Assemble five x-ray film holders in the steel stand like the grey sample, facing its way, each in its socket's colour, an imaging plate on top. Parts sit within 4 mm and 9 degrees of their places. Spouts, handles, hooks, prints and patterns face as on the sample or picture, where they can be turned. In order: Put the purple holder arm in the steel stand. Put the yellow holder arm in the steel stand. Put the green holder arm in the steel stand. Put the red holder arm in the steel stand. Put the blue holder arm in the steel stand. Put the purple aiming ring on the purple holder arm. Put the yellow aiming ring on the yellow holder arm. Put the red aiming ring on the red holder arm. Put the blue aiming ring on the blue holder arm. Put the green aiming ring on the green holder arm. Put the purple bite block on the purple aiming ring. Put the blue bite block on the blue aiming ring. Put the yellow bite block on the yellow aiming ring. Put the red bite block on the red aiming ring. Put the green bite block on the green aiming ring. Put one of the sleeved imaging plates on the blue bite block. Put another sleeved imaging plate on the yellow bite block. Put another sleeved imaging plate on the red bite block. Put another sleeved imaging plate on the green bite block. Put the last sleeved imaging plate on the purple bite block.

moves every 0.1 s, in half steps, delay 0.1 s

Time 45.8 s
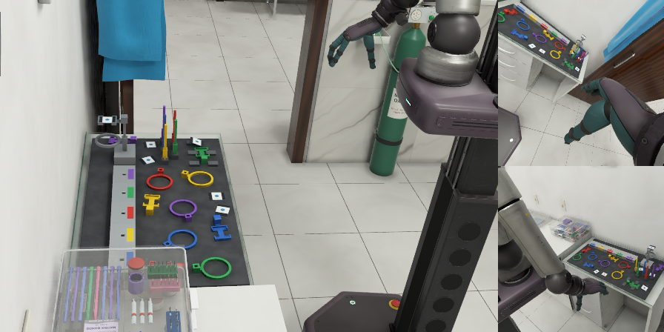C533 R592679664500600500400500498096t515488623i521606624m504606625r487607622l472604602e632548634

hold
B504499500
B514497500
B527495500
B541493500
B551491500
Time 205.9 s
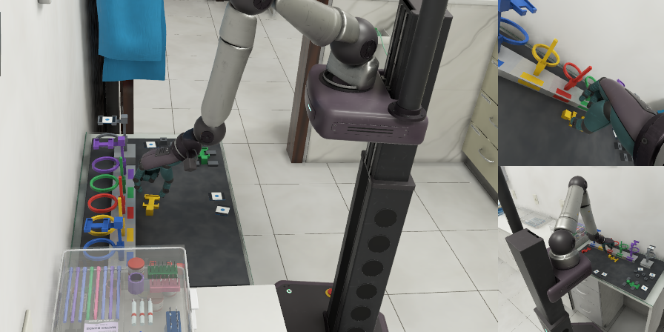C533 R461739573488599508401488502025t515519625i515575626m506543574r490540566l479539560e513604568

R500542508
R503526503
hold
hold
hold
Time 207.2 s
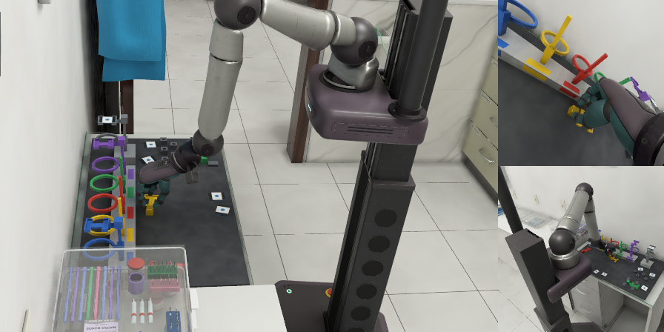C533 R460749574487599507401488497005t515532625i516562626m506543574r490540566l479539560e506614571

R500518502t500502499i500497499m500500501r499500500l501500500
R502512502t501508498i501493498m500500499r500500499l500500499
Rt501509498i501492498m500500497r500500498l500501498
Rt501510497i501490497r500500497l501500497
Rt502511497i502489497m500500497r500500497l501501497
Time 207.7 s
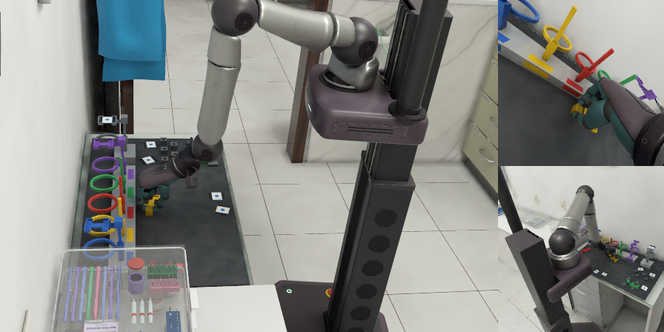C533 R460752574487599506401487497005t515532624i516560625m506544572r490540564l478539558e504617571

Rt502512496i502487496m500500497r500500497
Rt501513497i502486496m500500497l500501498
Rt502514496i503485495m500500497r500501498l500500498
Rt502515496i503484495m500500497r500501498l500500498
R502492502500498500500t502517495i503483494m500500497r500501498l500501498
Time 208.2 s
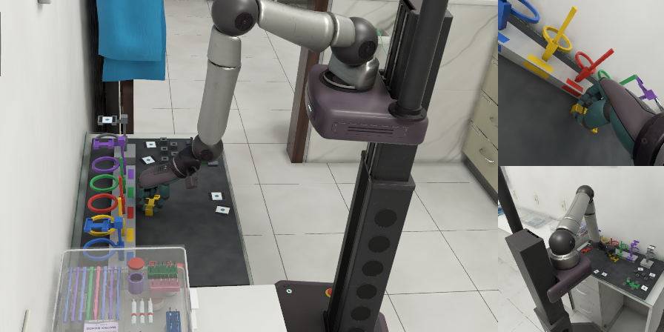C533 R460752574487599506401487497005t515532624i516560626m506544567r490541560l479540554e504617571

R504472501
R505452497500490500500t502518494i502481493m500501498r500501498l500501498
R507440494500478500500
R508438488500466500500
R509438486500458500500i503482493m500500499r499501499
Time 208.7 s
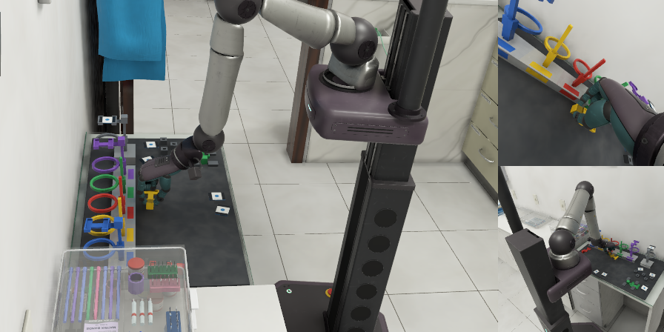C533 R460745573487599506401487489005t515532624i516560626m507545564r490542557l478542551e506611573

R510438481500456500500
R510438481498454498500
R510438481498454498500
R511440483498454498500
R510440481498454500500
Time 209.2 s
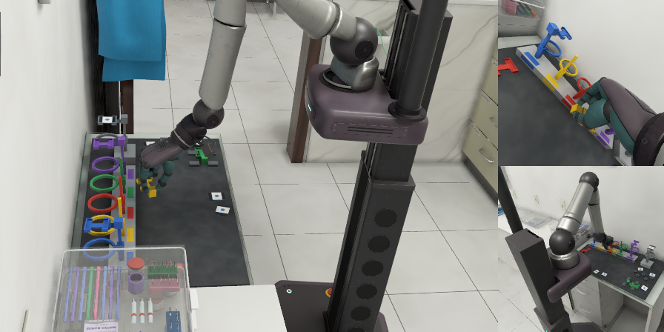C533 R462732568486599501410488458005t515532624i516560625m507545563r489543556l478542551e507599585

R512440481498454498500
R510440481498454498500
R508440482500454498500
R504444481500454500500
R501448477498454500500
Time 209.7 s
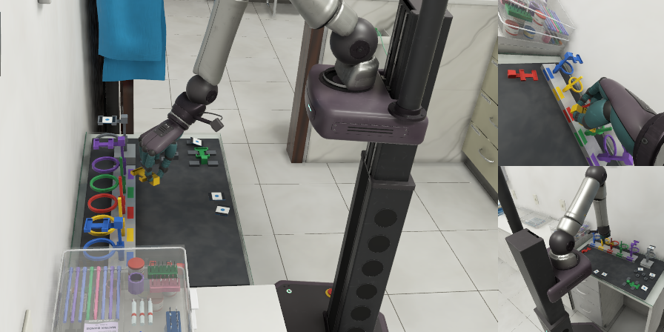C533 R464720564488599496429488430005t515532624i516560625m507545563r489543556l478542551e510589601

R497458478498456498500
R492466481498460498500e493518608
R488472482498466500500e492524584
R481476480498466502500e493516532
R478480474498462502500e493506477
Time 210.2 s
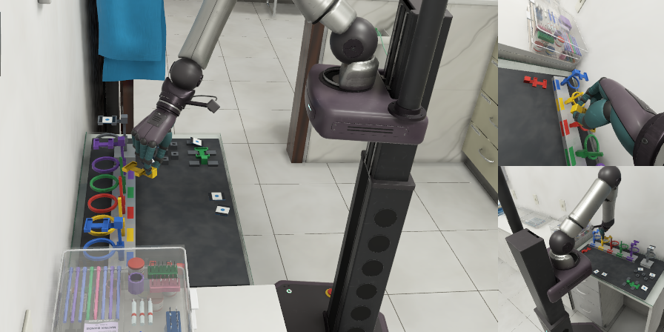C533 R463712559490599491453488413005t515532624i516560625m507545563r489543556l478542551e510589622

R475486469500456500500e490502437
R472492465502452498500e485510421
R468498464502452498500
R463502463502454498500
R459504462500454498500
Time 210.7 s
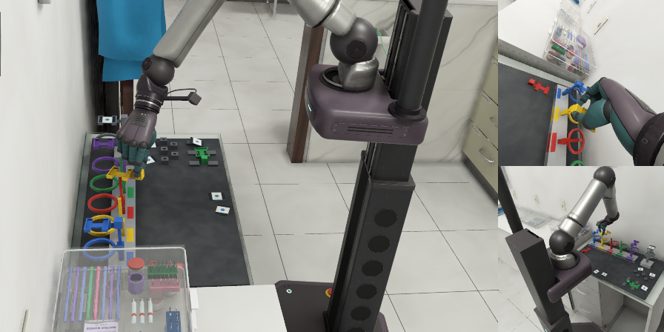C533 R456710551493599488483487402005t515532624i516560625m507545563r489543556l478542551e508591612

R457504460500454498500
R460508466500458500500
R467512472500464500500
R479522480500476500500
R490534490t503519494
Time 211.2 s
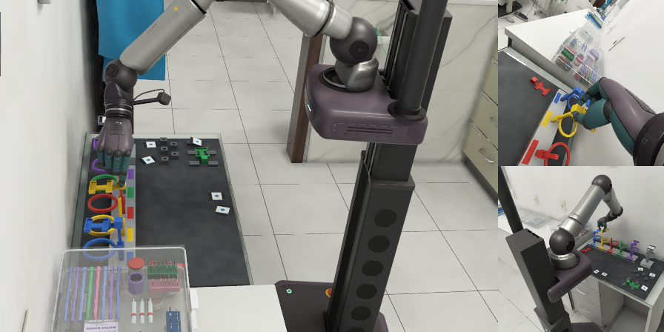C533 R447712543498599487514487402005t515532624i516560625m507545563r489543556l478542551e502602601

R497534497500496500500
hold
hold
R502500502
hold
hold
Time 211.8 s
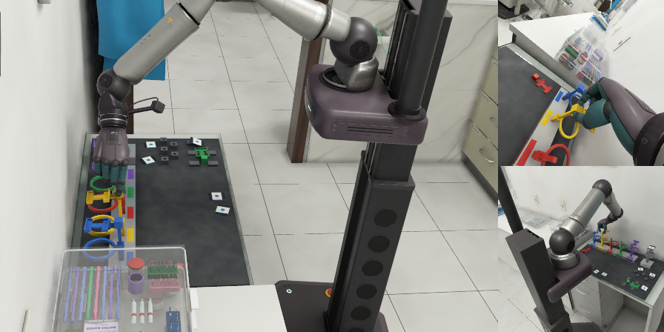C533 R446717542499599487517488402005t515532624i516560625m507545563r489543556l478542551e499608599

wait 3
R501500504501498504500
R501504504503498505500
R503508503
R502510502
R503512503e493512508
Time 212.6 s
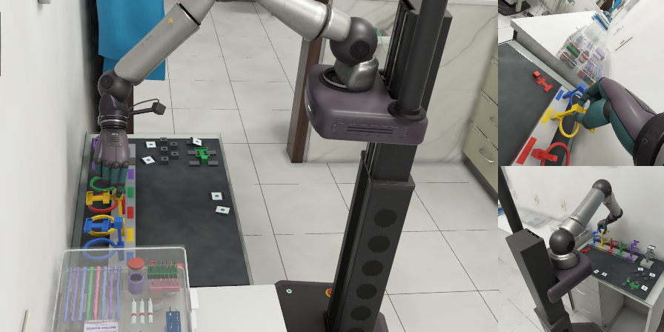C533 R446718543496599489518489402005t515532624i516560625m507545563r489543556l478542551e499608598

R503516503498500502500
R505518503
R505524503
R505528503498500502500
R505528505
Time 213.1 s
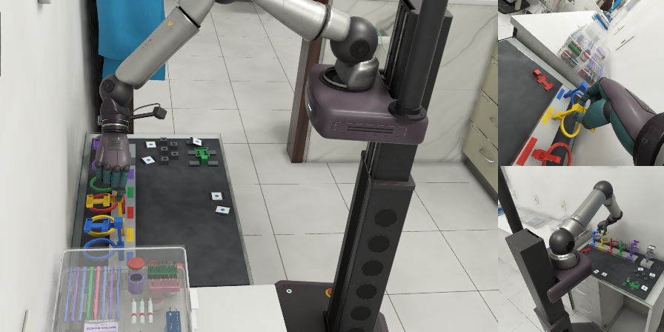C533 R446720542495599488518489402005t515533624i516560625m507545563r489543556l478542551e498610599

R505526505500500502500
hold
hold
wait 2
R503504503t501509497i502490497
R503498503t500499500i500499500
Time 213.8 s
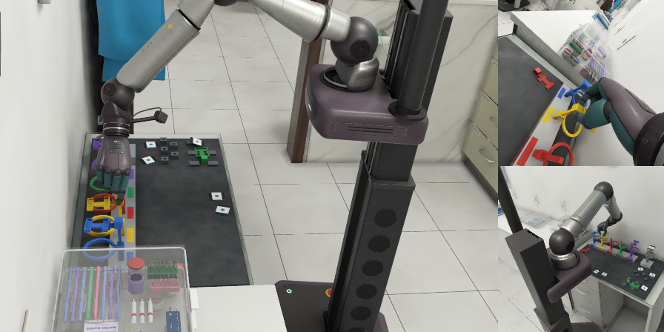C533 R446723543494599487518489402004t515533624i516560625m507545563r489543556l478542551e497611600

Rt500498500i500502500
Rt500496500i499504500
Rt500490500i499510500m500500502r500499502l500499501
Rt500487500i500514499m500500504r500498504l500499504
Rt500491500i500510500m500499504r500499503l500499503
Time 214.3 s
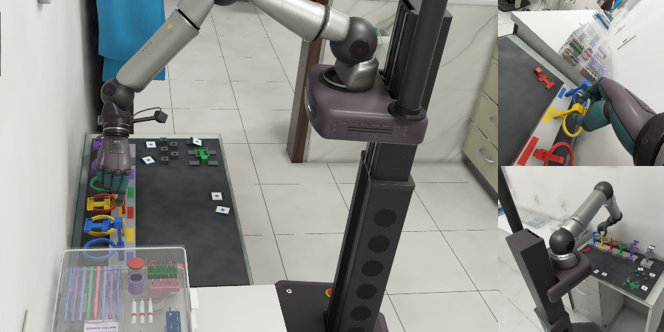C533 R447723543494599488518489402017t515525624i515568626m507545564r490542558l478541552e498611600

Ri500504500m500499508r501497504l501499505
Rm500499507r500499505
R502486502l501499504
R504464501m500500502r500501503
R524460497500502500500
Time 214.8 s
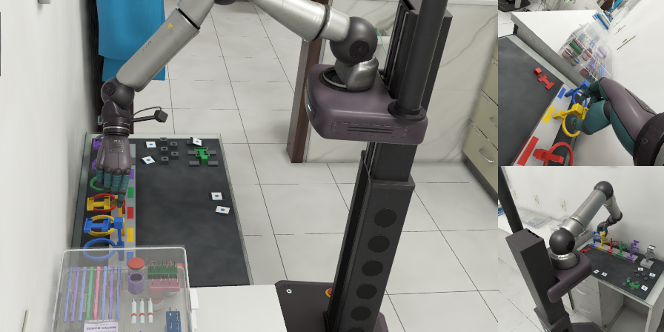C533 R447722543494599488518489402026t515518624i515575626m507543573r490540564l479539558e498611600

R554480486502506502500r500500501
R587510477506510501500r500500501e518460500
R610534468508514500500
R621546463508516500500
R622552459508516500500
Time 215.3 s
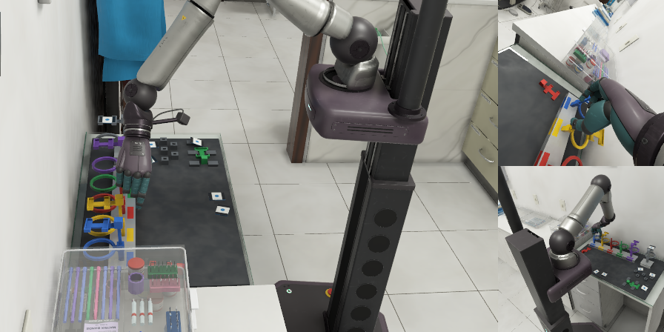C533 R461721538493599491512492401026t515518624i515575626m507543574r490540566l479539559e502602600

R612560451508514500500
R595568438508514498500
R573574433508514498500
R555576433506514499500
R536572447504510501500
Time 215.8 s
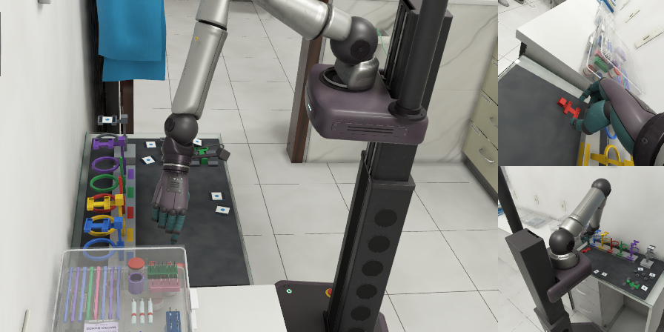C533 R481736526493600498501498400026t515518624i515575626m507543574r490540566l479539559e499607598

R520564469
R508548488
R503528497500502500500
hold
hold
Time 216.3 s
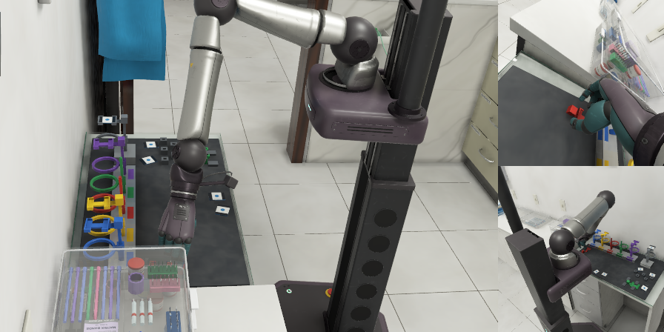C533 R485747521493600500497500400026t515518624i515575626m507543574r490540566l479539559e494623600

hold
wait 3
R502508502t500512500i500487500
R502518502
R502528502t500512500i501487500
R502530502t500504500
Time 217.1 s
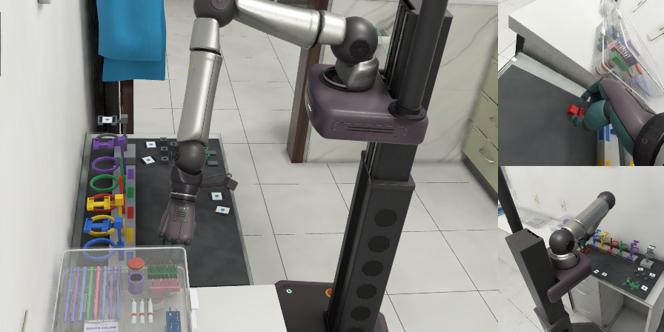C533 R484748521493600500497500400013t515527624i515565626m507543574r490540566l479539559e493625600

R502526502t500503500
R502518502t500502499i500495498
R502510502t501509497i502488496m500500499r500500498l500500499
Rt502516495i503483494m500500497r500500497l501500497
R503502503t502519494i503482493r500500497
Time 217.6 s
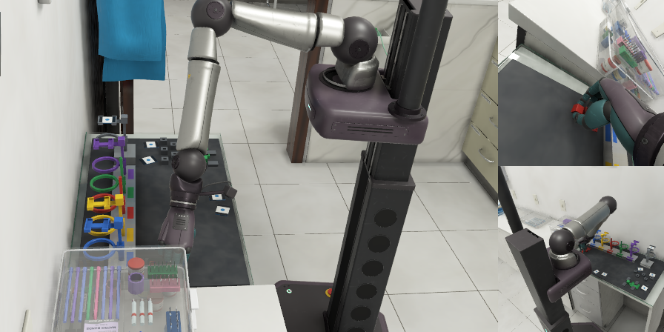C533 R485753520493600500497500400006t515531624i516559625m507543574r490540566l479539559e492631602

Rm500500497r500500497l501501497
Rm500500497r500500497
Rm500500497r500500497l500500498
Rm500500497r500500497l500500498
hold
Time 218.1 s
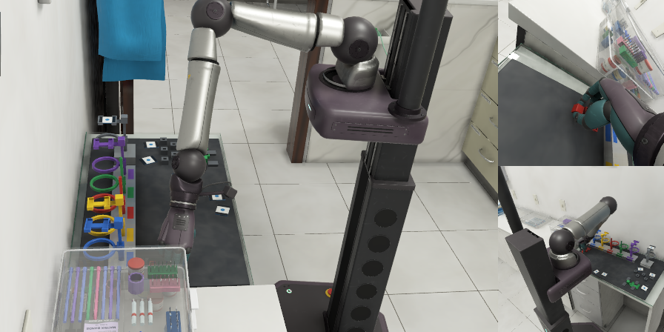C533 R485753520493600500497500400005t515531624i516559625m507544569r490540561l479540555e492632602

R503490503m500500497r500501497l500501498
R503468503
R501436504498498500500m500500497l500501498
R499404504e531384465
R491390514500496500500m500501498r499501499l500501499e548362449
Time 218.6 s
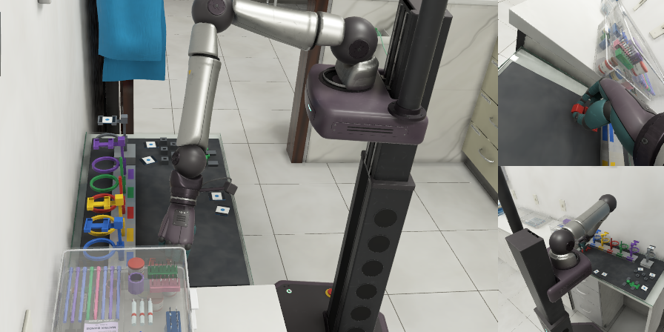C533 R485749521493600500497500400005t515531624i516559625m507544565r490541557l478541552e493627601

R479388527500494500500e561360444
R465396545500492500500e564376453
R450406560500490498500r500502499e557402471
R437414569500490498500e545426488
R433420576502490498500e535442503
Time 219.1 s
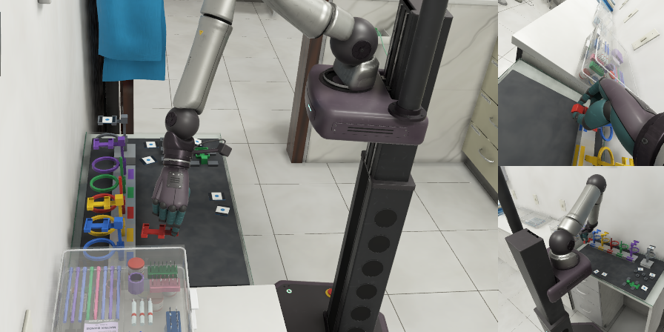C533 R479727527493600499502499400005t515531624i516559625m507545563r490542556l478542551e504600593

R431426578502490500500
R430438581502490500500
R426452584500490500500
R423470586500490498500
R419484589500490498500
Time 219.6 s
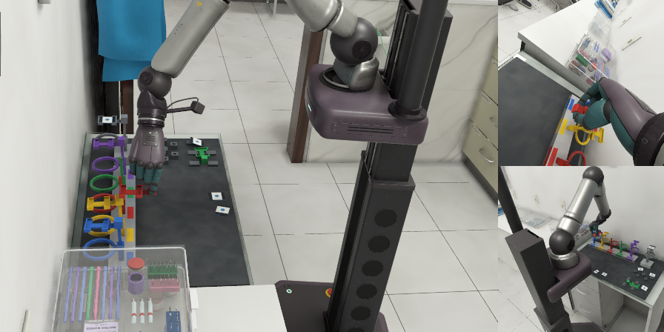C533 R464712543494600499509499400005t515531624i516559625m507545563r490543556l478542551e509591596

R416498592500490498500
R423508586500492500500e465548534
R435516576500494500500
R456524553500496500500
R476534530
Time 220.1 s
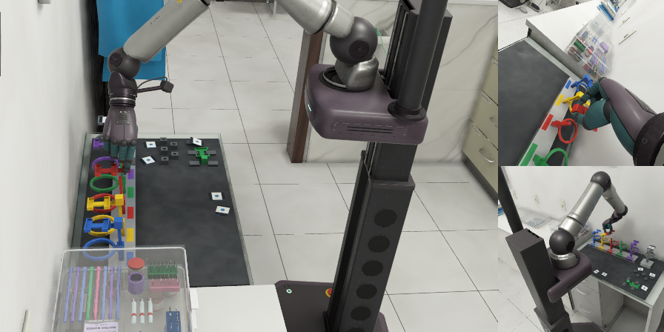C533 R447712561495600498516499401005t515531624i516559625m507545563r490543556l478542551e503599602

R490534512
R499524504
R502510502500500502500
hold
R502498502t503518494i503483494
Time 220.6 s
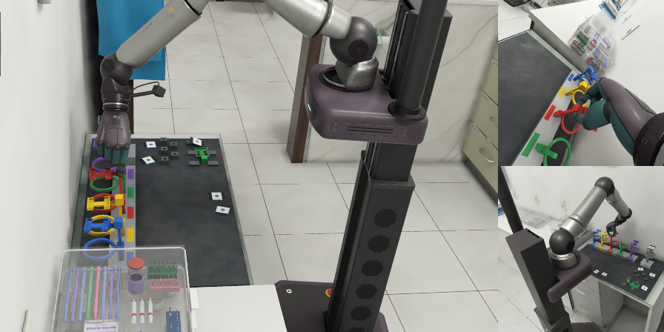C533 R443718564495600498517499401005t515531624i516559625m507545563r490543556l478542551e500605603

hold
hold
hold
R500500500501500496500
R500504500500500492500
